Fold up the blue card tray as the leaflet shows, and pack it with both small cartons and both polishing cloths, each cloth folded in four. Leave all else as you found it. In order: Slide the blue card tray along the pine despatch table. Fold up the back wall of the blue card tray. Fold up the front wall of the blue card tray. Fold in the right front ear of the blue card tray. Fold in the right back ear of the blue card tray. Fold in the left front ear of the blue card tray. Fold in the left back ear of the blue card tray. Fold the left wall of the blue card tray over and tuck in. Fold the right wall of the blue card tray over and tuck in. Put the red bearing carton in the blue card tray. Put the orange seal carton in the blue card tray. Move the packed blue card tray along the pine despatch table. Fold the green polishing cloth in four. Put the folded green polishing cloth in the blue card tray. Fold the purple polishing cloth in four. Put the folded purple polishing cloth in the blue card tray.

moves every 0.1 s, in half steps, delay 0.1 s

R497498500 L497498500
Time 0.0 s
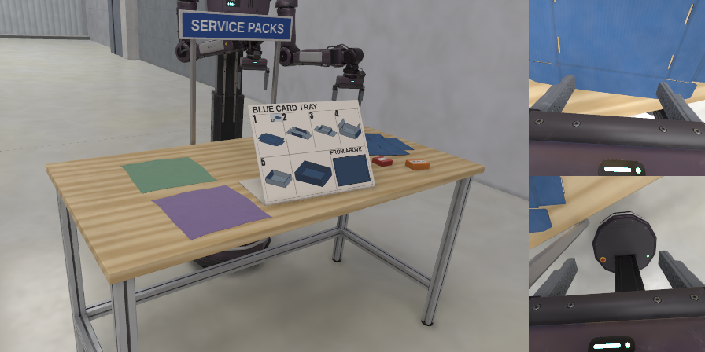C522 R491584715500600500403500477110e414553755 L597596709500600500403500477110e533552773

B495500500
R498500503 B482500500
B467500500
B456500500
L494492515 B450500500
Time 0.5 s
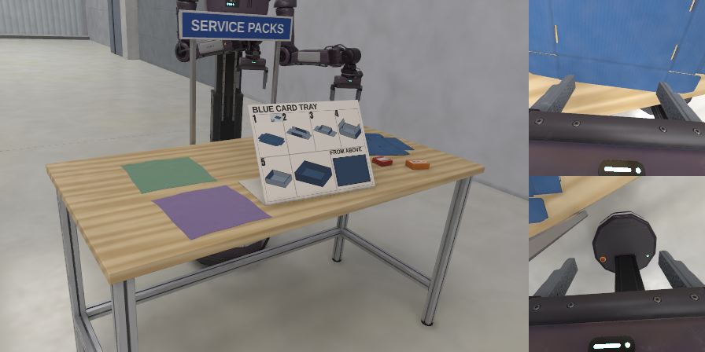C522 R489585723500600501403500477110e411553762 L595597717500600501403500477110e531552780

B451500501
R499500494 B460500501
B475500500
hold
B501504502
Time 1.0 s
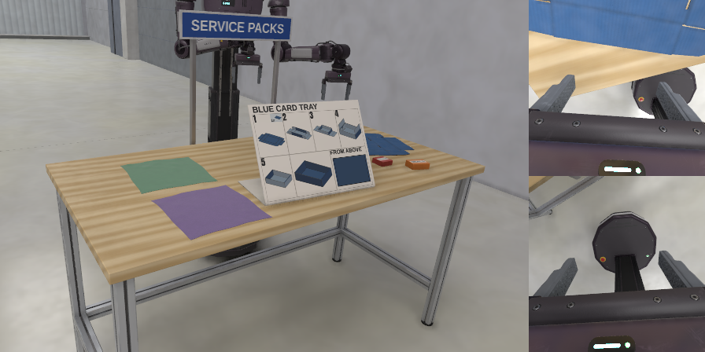C522 R484584746500600500403500476110e407553785 L589596741500600499403500476110e526552803

B503511506
B502519509
B502526513
B501532517
B501538520
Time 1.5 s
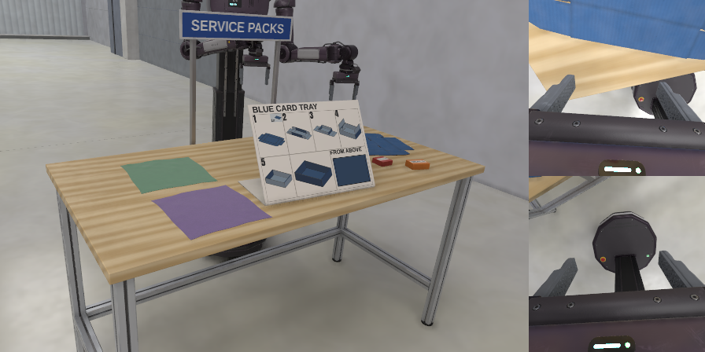C522 R498584748500600500404500472110e419553785 L603596746500600500404500472110e537552807

B502543522
B503547524
B503551526
B503555528
B503556529
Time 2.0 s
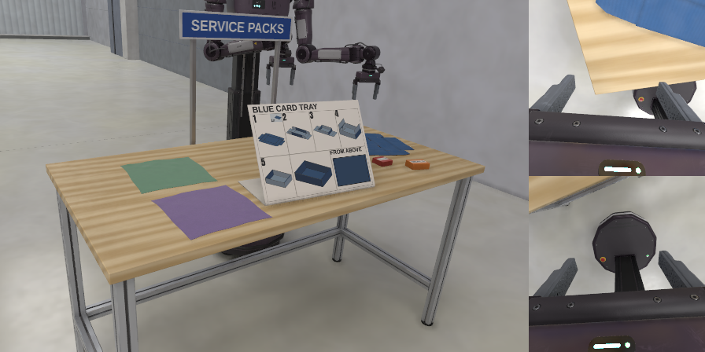C522 R531584757500600500407500463110e449553787 L636596766500600500407500463110e565552821

B503557530
B503558530
B504557529
B504555528
B503552527
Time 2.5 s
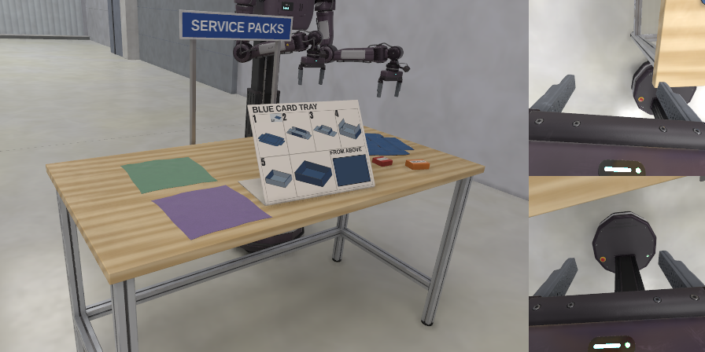C522 R566584771500600500411500454110e477553791 L669596791500600500411500454110e589552836

B502549525
B502545523
B502540521
B502534518
B502528514
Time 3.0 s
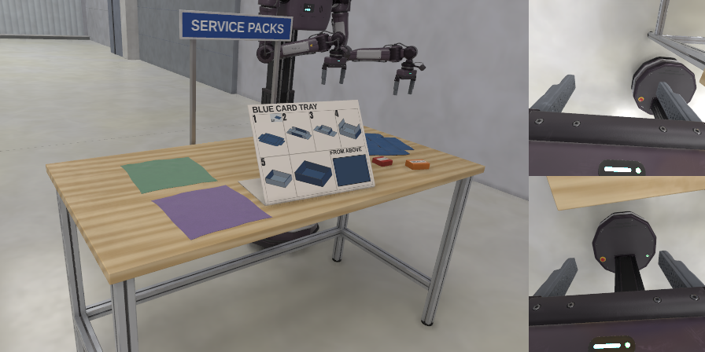C522 R594584787500600500416500446110e505553799 L696596816500600500416500446110e612552854

B502521511
B502514507
B501507504
hold
hold
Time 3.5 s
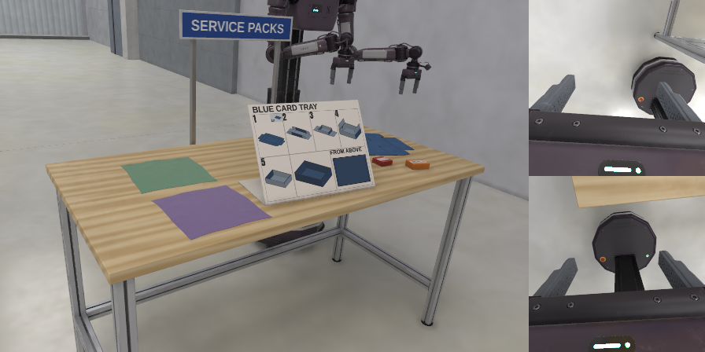C522 R603584792500600500418500443110e516553802 L704596825500600500418500443110e621552862

hold
hold
hold
hold
hold
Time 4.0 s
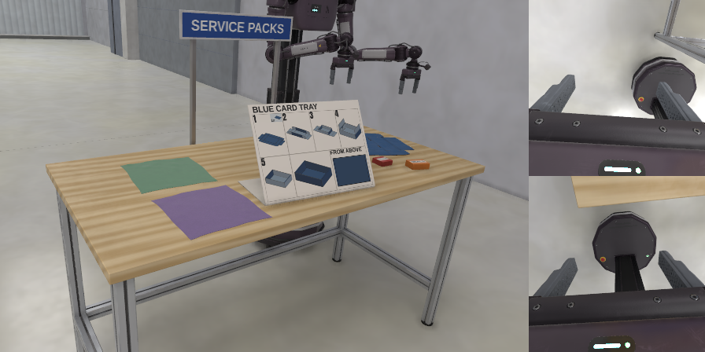C522 R603584792500600500418500443110e516553802 L704596825500600500418500443110e621552861

hold
hold
hold
B504500500
B514499500
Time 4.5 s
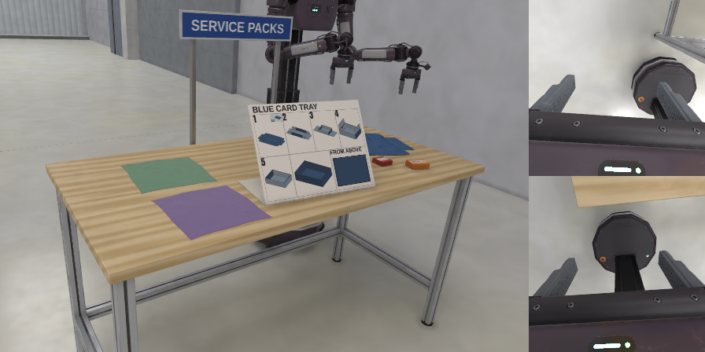C522 R603584792500600500418500443110e517553802 L704596824500600500418500443110e622552861

B526498500
B534498500
B535498500
L501500496 B529498500
B517498500
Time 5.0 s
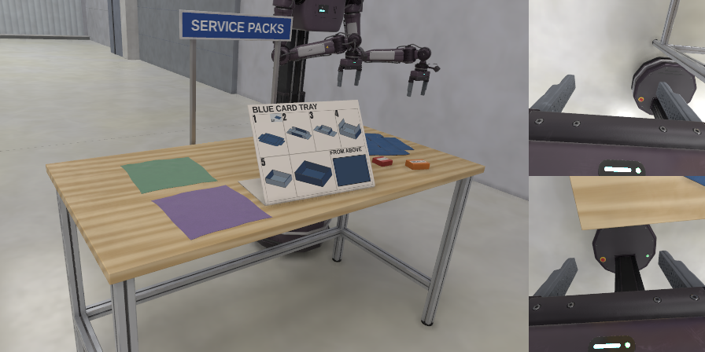C522 R612585778499600500418500443110e524553790 L712597810500600500418500443110e629552850

hold
hold
hold
hold
hold
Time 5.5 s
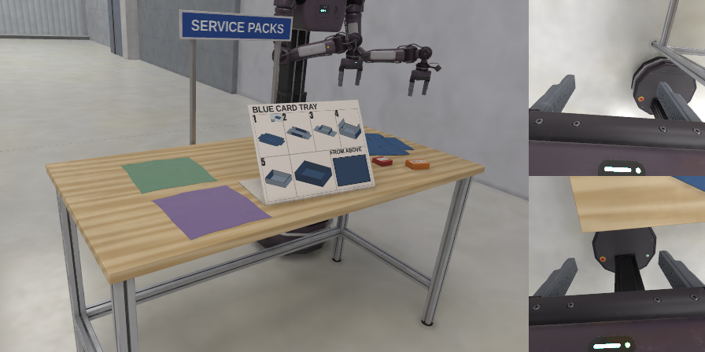C522 R611584778500600500418500443110e525553787 L712596811500600500418500443110e630552846

hold
hold
hold
hold
hold
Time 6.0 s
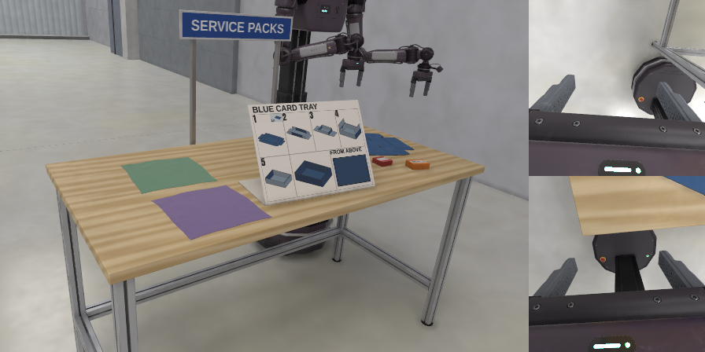C522 R612584776500600500418500443110e525553787 L713596809500600500418500443110e631552846

R498502499 L498500499
R500510497e504510501 L500508497e504510498
R498520499e504524501 L498520499e503522500
R497532500e503534500 L497532500e503534500
R496540502e502540501 L496540502e503538500
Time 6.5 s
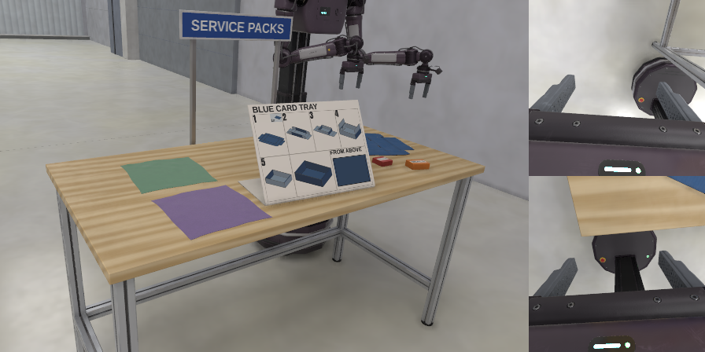C522 R612589776500600500418500443110e525558787 L713601809500600500418500443110e631556846

R496550502e500542500 L496548502e501540498
R497548500e500540500 L497548500e501540498
R498542499e503540500 L498540499e503538500
R497538500e504540501 L498536499e503538500
R497536500e504540501 L499534502e503540500
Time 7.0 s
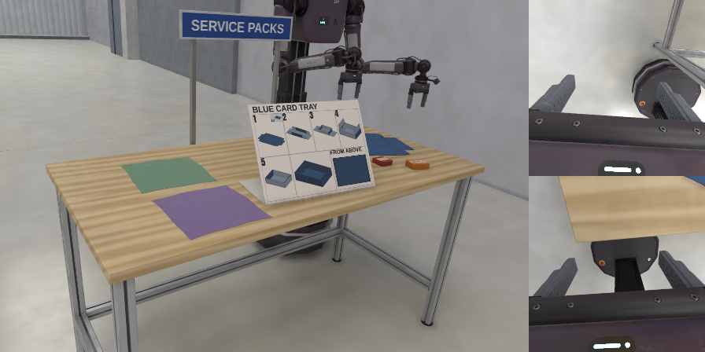C522 R612601776500600500418500443110e525567787 L713613809500600500418500443110e631565846

R497536500e504540501 L497534500e503540500
R497538500e503540500 L497536500e503540500
R497538500e503540500 L497538500e501540498
R497538500e503540500 L497538500e501540498
R497540500e502540501 L497540500e503540500
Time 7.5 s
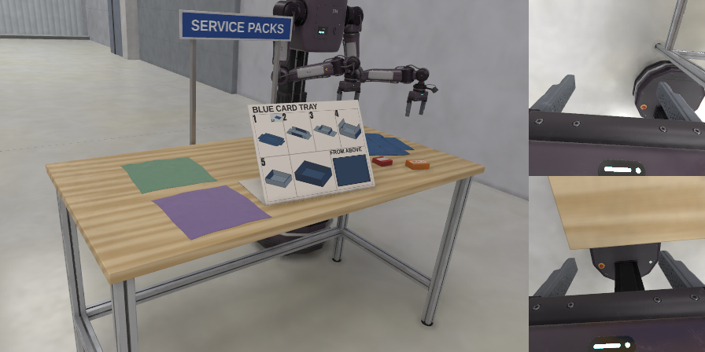C522 R612612776500600500418500443110e525578787 L713624809500600500418500443110e631577846

R497540500e502540501 L497540500e503540500
R497538500e504540501 L497536500e503540500
R499538502e504540501 L497536500e503540500
R499536502e503540500 L499534502e503540500
R497530500e506540499 L499528502e504540498
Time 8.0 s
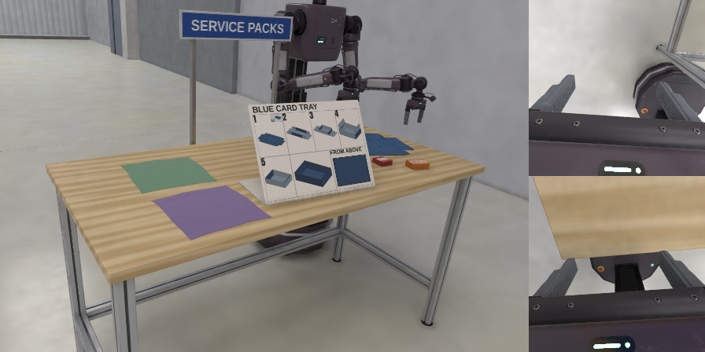C522 R612623776500600500418500443110e525589787 L713635809500600500418500443110e631588846

R497518500e506532499 L497518500e504530498
R497506500
hold
hold
hold
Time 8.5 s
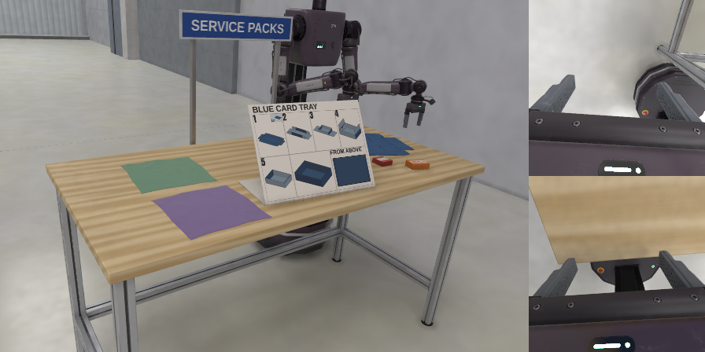C522 R612626776500600500418500443110e526596787 L713638809500600500418500443110e631594846

hold
R491500479500502500500 L481484499500514500495
R482500456500506500500 L462470498500528500490
R480498449500508500500 L453464496500534500500
R480498449500508500500 L455464495500534500485
R483500448500506500500 L456464496500534500500
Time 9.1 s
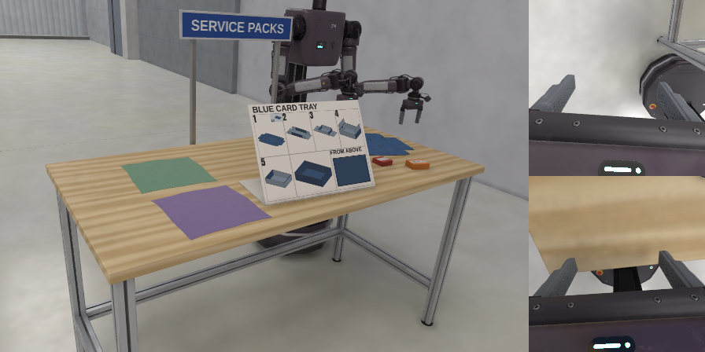C522 R610626769499600500416500446110e524596787 L707633808500600500409500459106e626595847

R483500448498506499500 L458466497500532500495
R483498448498508499500 L458466497500532500500
R482498450500508500500 L455466495500534500496
R482498450500506500500 L448478490500534500500
R480498449498506499500 L442492485500532500496
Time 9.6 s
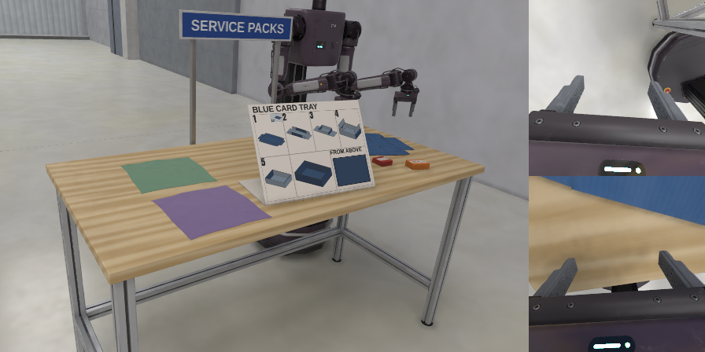C522 R605626754500600500412500452110e524596787 L695624807500600500400500490086e618595847

R480500449498506499500 L440498484500532500500
R482500450500506500500 L440498484500534500497
R483498448500506500500 L440498482500534500500
R483498448500508500500 L440498482499534502496
R482498450500508500500e516500494 L438498483499532502500e474496523
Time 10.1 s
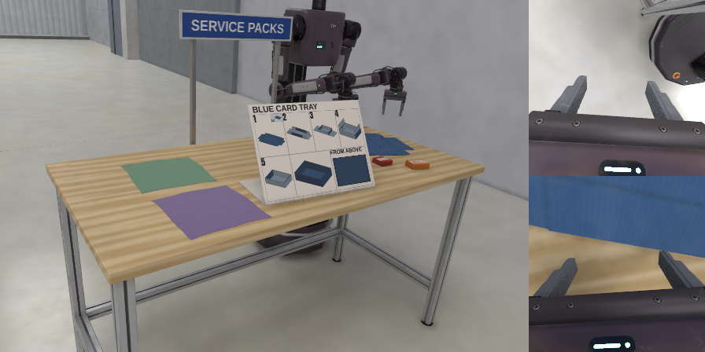C522 R600626740500600501410500457110e526596786 L679623803501600500403501523079e606595850

R482498450497506500500e520500497 L440498484500532500496e485498538
R483500451497506500500e521498498 L440498484500534500500e487496532
R484504454500508500500e522498493 L440498484500534500497
R482506453500508500500e518498488 L440498484500532500500
R483504451498508499500e518498486 L441498483500532503496
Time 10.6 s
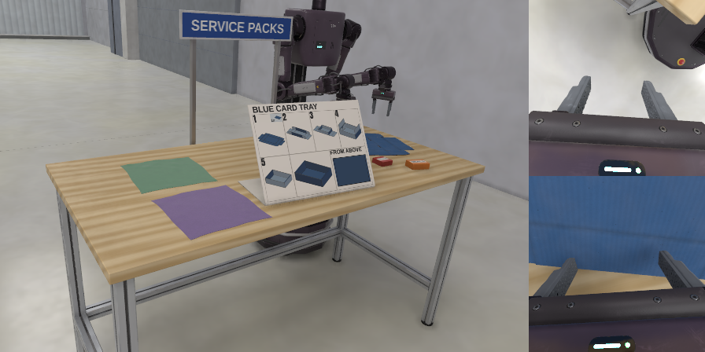C522 R596627726500600500407500464110e531595785 L662622798501600500415501553068e600593858

R485502452498508499500e517496483 L440498482500534503500
R484504454500508500500e517496480 L438498483500534500496
R484504454500508500500e513496478 L440498484500534500500
R484504454499508502500e510496475 L446498486499530502500
R482504453499508502500e513494475 L466498493499518502500
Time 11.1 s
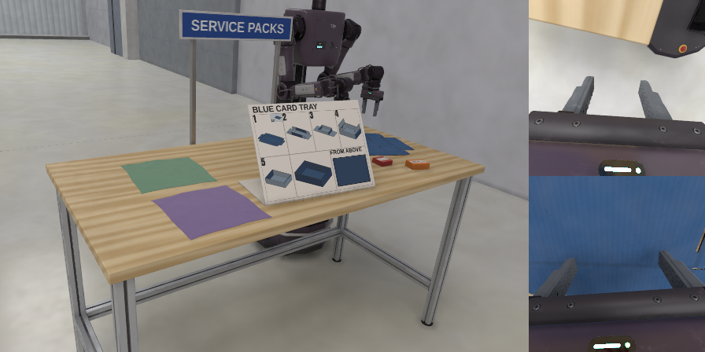C522 R591628712500600501404501471110e536595780 L645622793500600500436500577060e597592864

R482504453498508499500
R484504454498508499500
R484502454500508500500 L500500500500500500500
R484502454500508500500
R486504458500506500500
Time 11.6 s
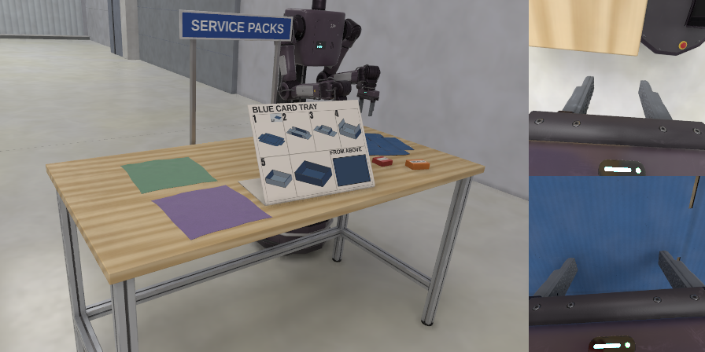C522 R586630699500600500402500479110e538593773 L641622792500600500443500582060e596591865

R491506474498504499500
R497508493
R498510503499500502500
R498508503
R499504502
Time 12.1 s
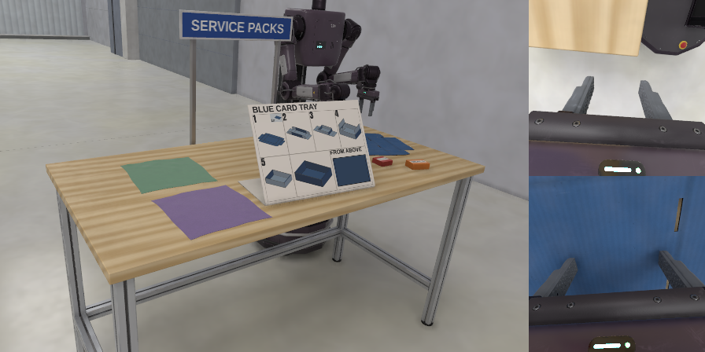C522 R585632692500600500402500482110e539592769 L641622792500600500443500582060e596591865

hold
hold
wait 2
L499498504
R500498503
hold
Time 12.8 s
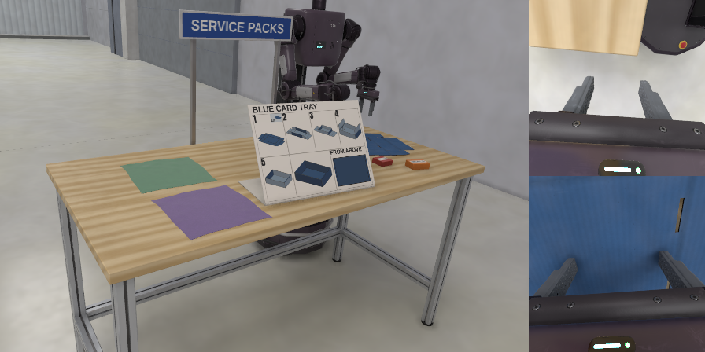C522 R584633692500600500402500482110e538592769 L641622792500600500443500582060e596591865

hold
R499498502
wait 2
R499502502
R499504502
R499504502
R499504502
R500504503
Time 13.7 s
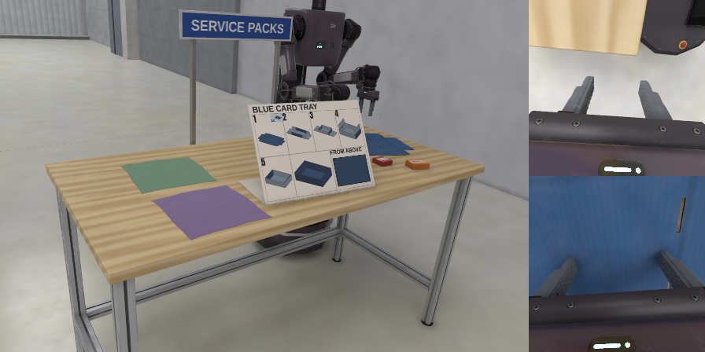C522 R584634693500600500402500482110e538592769 L641622792500600500443500582060e596591865

hold
hold
R503506510500498500500
R506504516500496500500
R508506523500494500500
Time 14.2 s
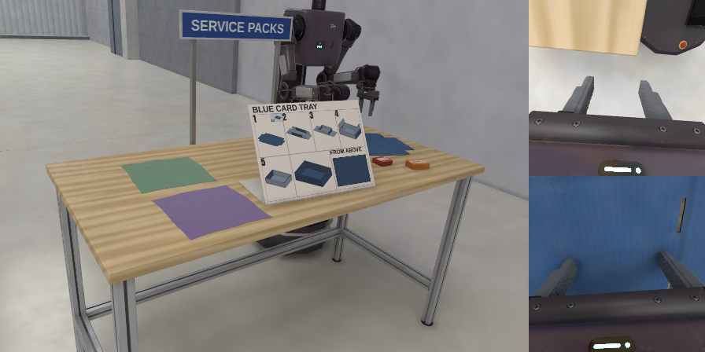C522 R585634693500600499402500481110e538592769 L641622792500600500443500582060e596591865

R511506525500492500500
R512506528502492501500
R512506531502490501500
R514506532502490501500
R513506534502490501500
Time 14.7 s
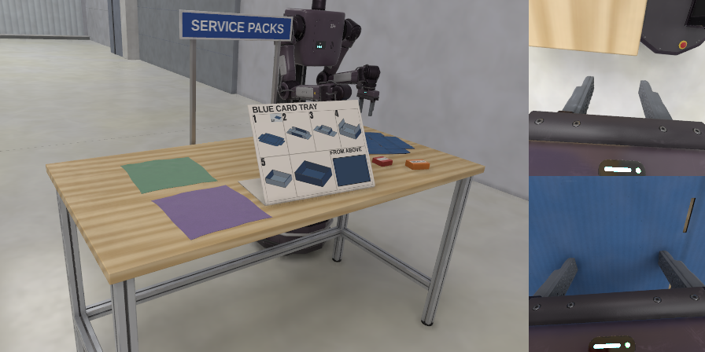C522 R589634700500600499404500473110e538593773 L641622792500600500443500582060e596591865

R514506535500488500500
R516506536500488500500
R515506538502488501500
R514506535502486501500
R514506535500488500500
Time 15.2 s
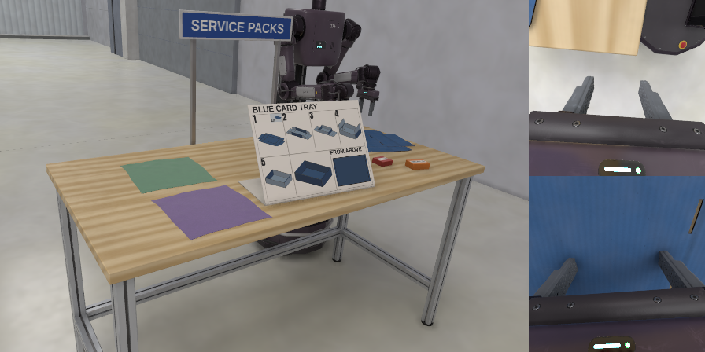C522 R592634708500600500407500464110e537594777 L641622792500600500443500582060e596591865

R514506535500488500500
R514506535502488501500
R514506535502488501500
R514506535500488500500
R513504534500488500500
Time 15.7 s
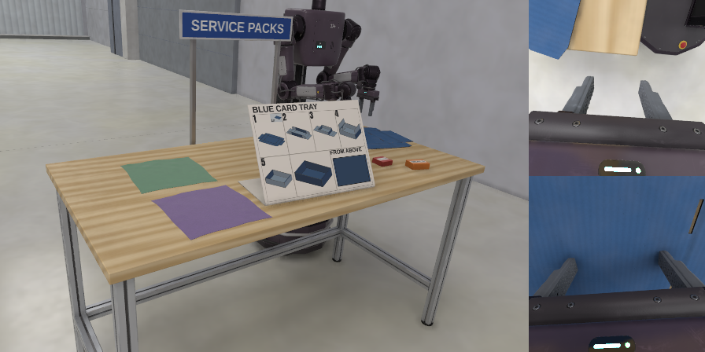C522 R597634717500600499412500453110e536595782 L641622792500600500443500582060e596591865

R512504531502488501500
R512504528502490501500
R510504527500492500500e505500513
R509504526500492500500
R508506523500492500500
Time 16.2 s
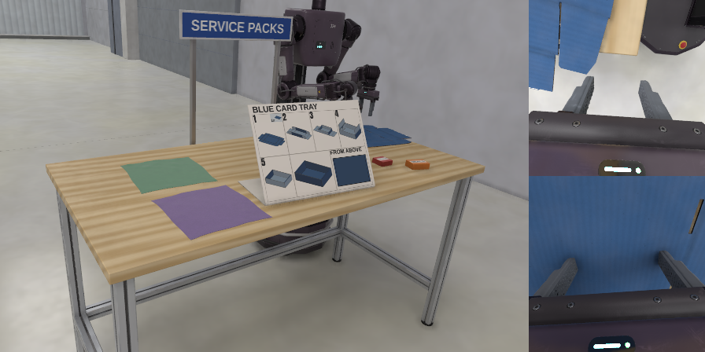C522 R600634724500600500416500446110e536595785 L641622792500600500443500582060e596591865

R507506517500494500500
R504506512502496501500
hold
hold
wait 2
Re507500505
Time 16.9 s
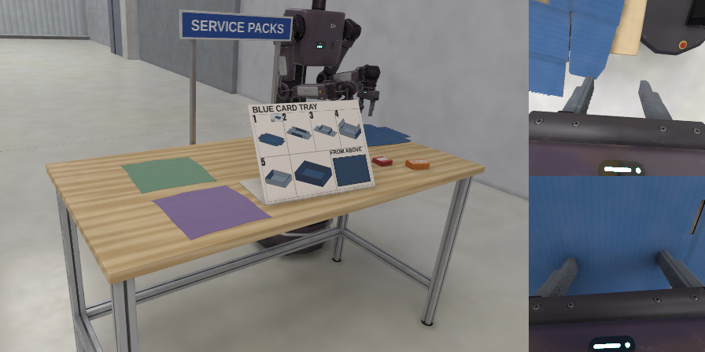C522 R601634726500600500418500443109e536595785 L641622792500600500443500582060e596591865

hold
Re511498505
R499506504500498500500
R498506506500496500500
R497506508500494500500
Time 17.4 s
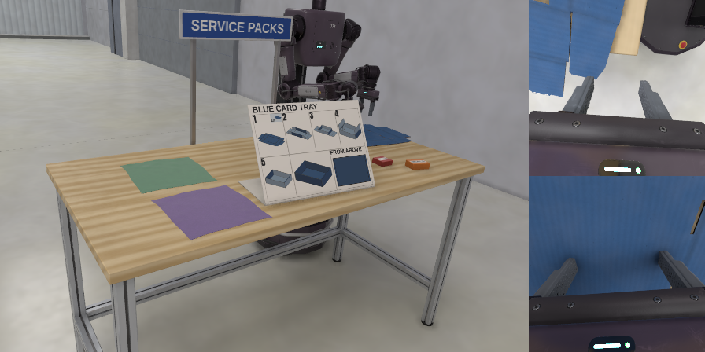C522 R602634726500600500418500443110e538594786 L641622792500600500443500582060e596591865

R497506508500494500500
R499506509500494500500
R497506510502492501500
R496506509502492501500
R497506508500494500500
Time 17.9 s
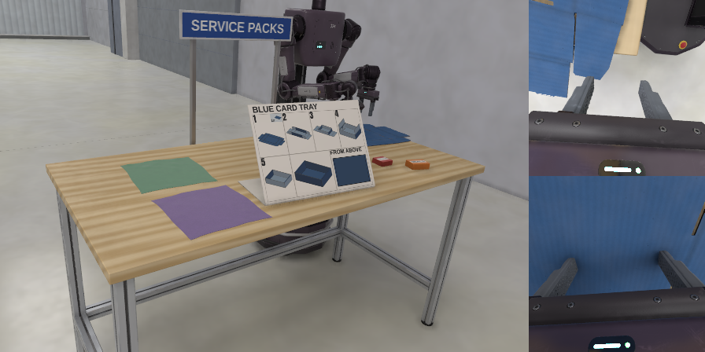C522 R601634727500600500421500438110e538595787 L641622792500600500443500582060e596591865

R498506506500496500500
hold
hold
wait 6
R494504508
R490504515500502500500
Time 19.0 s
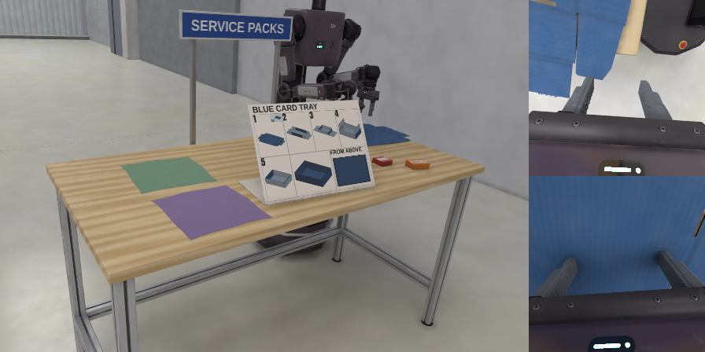C522 R601634728500600500423500437110e538595788 L641622792500600500443500582060e596591865

R486504517500504500500
R486504517500504500500e494500515
R484506518502504501500
R484506518502504501500
R486504517500506500500
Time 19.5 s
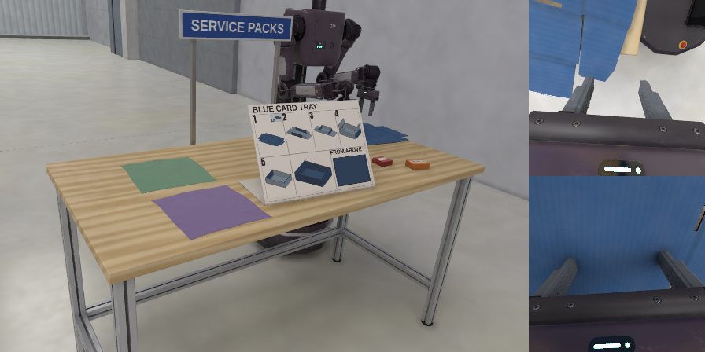C522 R598634732500600500420500439110e536595792 L641622792500600500443500582060e596591865

R488506514
R491508509
hold
hold
L477504484497504498505
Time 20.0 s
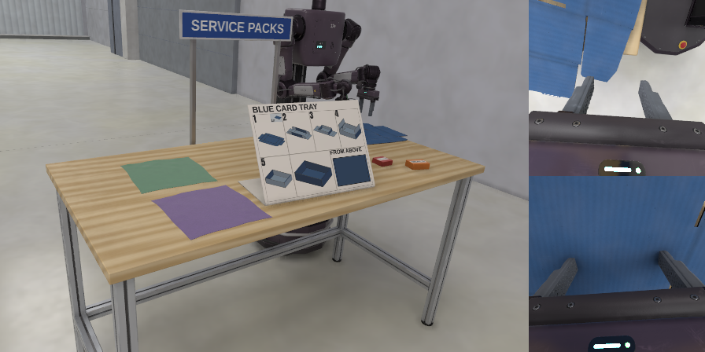C522 R597634734500600499419500441110e534595794 L641622792500600500443500582060e596591865

L457508467493510495510
L449508461492512497500
L449508461492510497508
L451510462493510495500
L452510461492512497505
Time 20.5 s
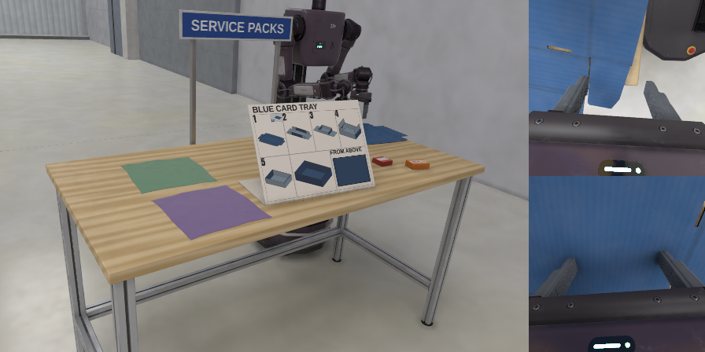C522 R597634734500600499419500441110e534595794 L630624783503600494450506587075e602592868

L450508460492510497500
L452508464492510497500
L472512478
L491516491
L498516499
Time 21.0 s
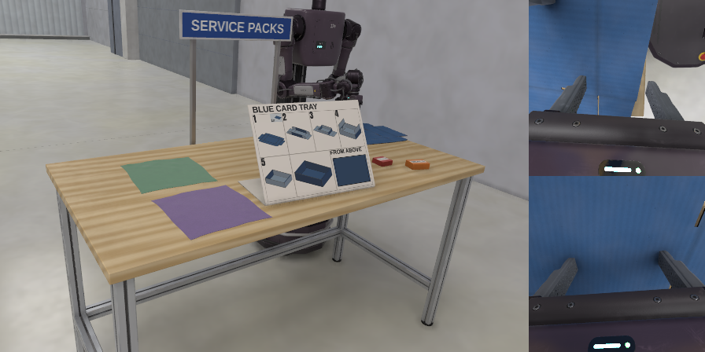C522 R597634734500600499419500441110e534595794 L619628774505599489458512590080e611594866

L501516498
L501516498
L501516498
L500510500
L500504500
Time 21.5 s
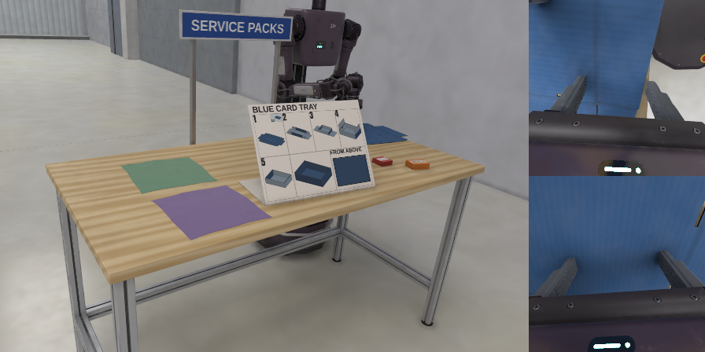C522 R597634734500600499419500441110e534595794 L620632773505599489458512590080e613594866

L497502500
L497502500
L500502500
L500502500
hold
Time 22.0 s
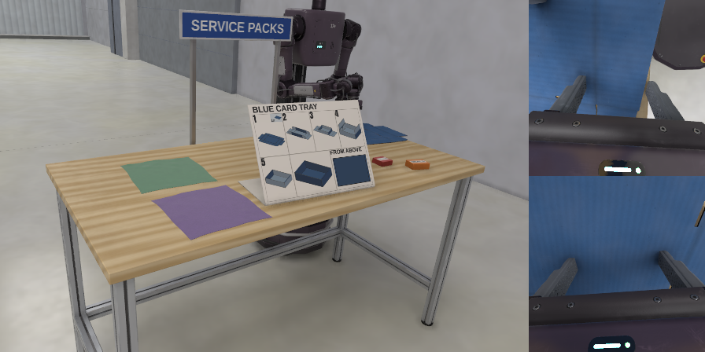C522 R597634734500600499419500441110e534595794 L620633773505599489458512590080e613594867

hold
hold
L501500498
L502500497
L502500494
L502500494
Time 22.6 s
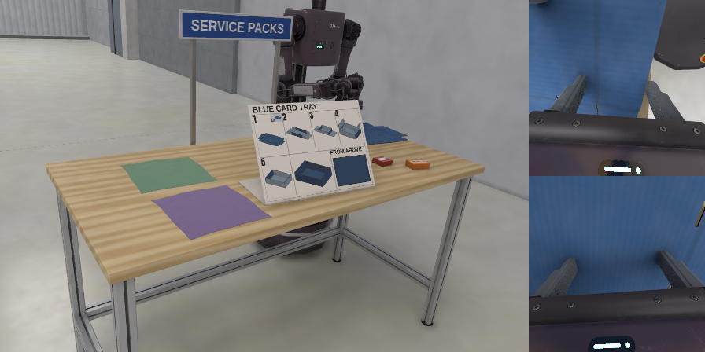C522 R597634734500600499419500441110e534595794 L620633773505599489457512590080e613594866

hold
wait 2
L502498497
L502496497
L500492497
L500490497
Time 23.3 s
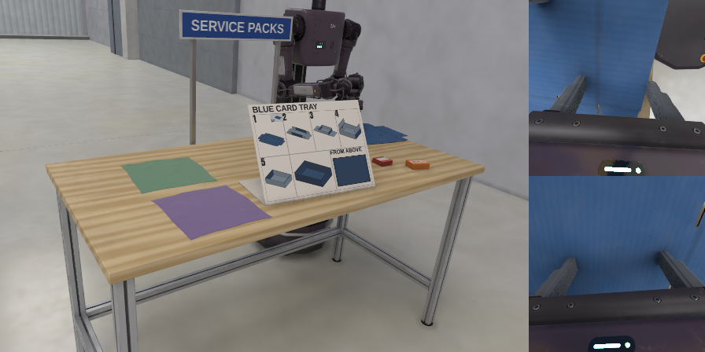C522 R597634734500600499419500441110e534595794 L620633772505599489458512590080e613594865

L500490500
L499490502
L497488500
L498488499
L501488498
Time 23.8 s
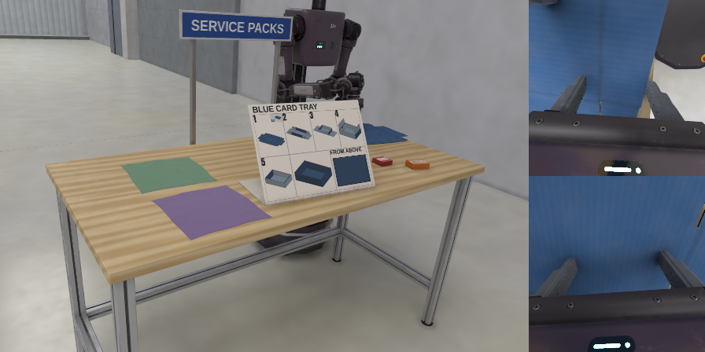C522 R597634734500600499419500441110e534595794 L620630772505599489458512590080e612594864

L501486498
L500486497
L501486496
L502486497
L502486494
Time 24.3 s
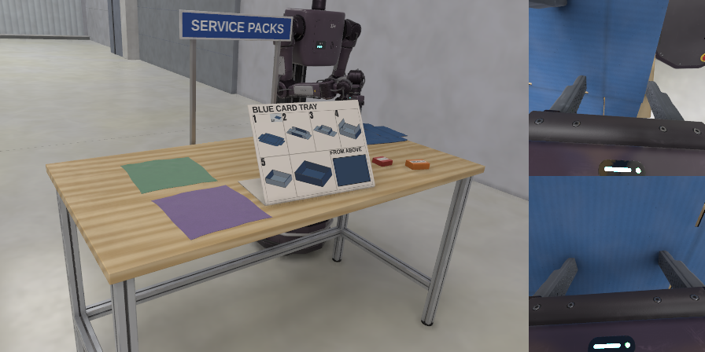C522 R597634734500600499419500441110e534595794 L621626771505599489458512590080e610594862

L502486494
L503486495
L503486492
L503488492
hold
